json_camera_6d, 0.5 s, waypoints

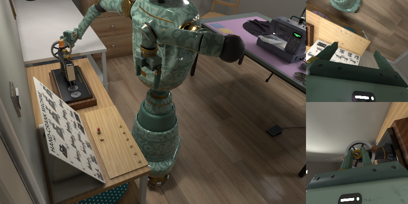R -602 -372 1549, -29 57 -77, -8 78 62, 26. L -25 -96 997, -7 77 63, 64 52 -57, 110. Base. Camera 940, 7 -77 -63
{"right": {"position": [-0.602, -0.372, 1.549], "rotation": [-0.954, -0.239, 0.183, -0.079, 0.783, 0.617], "gripper": 0.026}, "left": {"position": [-0.025, -0.096, 0.997], "rotation": [0.768, -0.359, 0.531, 0.636, 0.523, -0.567], "gripper": 0.110}, "base": [0.000, 0.000, 0.000]}

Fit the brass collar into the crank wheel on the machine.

{"right": {"position": [-0.605, -0.366, 1.540], "rotation": [-0.951, -0.254, 0.177, -0.090, 0.773, 0.628], "gripper": 0.018}, "left": {"position": [-0.025, -0.096, 0.997], "rotation": [0.768, -0.359, 0.530, 0.636, 0.523, -0.567], "gripper": 0.110}, "base": [0.000, 0.000, 0.000]}
